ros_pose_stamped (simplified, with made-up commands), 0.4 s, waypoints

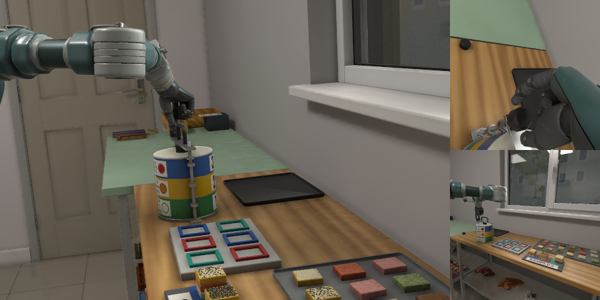R 472 -271 1052, 0 0 -100, 98 20 0, 14, tips -2 27 124, 31 66 125, 7 45 69, -10 41 63, -22 41 56. Base. Camera -594 -1382 1272, 74 65 -18, 65 -76 -7
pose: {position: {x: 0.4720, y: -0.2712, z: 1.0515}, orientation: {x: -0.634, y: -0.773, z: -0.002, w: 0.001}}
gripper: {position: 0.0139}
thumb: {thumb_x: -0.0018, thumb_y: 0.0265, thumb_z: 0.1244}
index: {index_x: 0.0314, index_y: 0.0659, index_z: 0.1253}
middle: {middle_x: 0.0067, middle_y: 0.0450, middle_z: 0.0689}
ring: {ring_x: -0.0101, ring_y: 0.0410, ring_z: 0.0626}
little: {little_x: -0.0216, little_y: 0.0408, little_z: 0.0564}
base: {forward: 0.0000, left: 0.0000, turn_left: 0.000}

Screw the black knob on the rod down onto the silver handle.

pose: {position: {x: 0.4722, y: -0.2712, z: 1.0516}, orientation: {x: -0.634, y: -0.773, z: -0.002, w: 0.000}}
gripper: {position: 0.0000}
thumb: {thumb_x: 0.0080, thumb_y: 0.0425, thumb_z: 0.1240}
index: {index_x: 0.0256, index_y: 0.0511, index_z: 0.1222}
middle: {middle_x: 0.0067, middle_y: 0.0450, middle_z: 0.0682}
ring: {ring_x: -0.0102, ring_y: 0.0410, ring_z: 0.0622}
little: {little_x: -0.0215, little_y: 0.0409, little_z: 0.0558}
base: {forward: 0.0001, left: 0.0000, turn_left: 0.000}
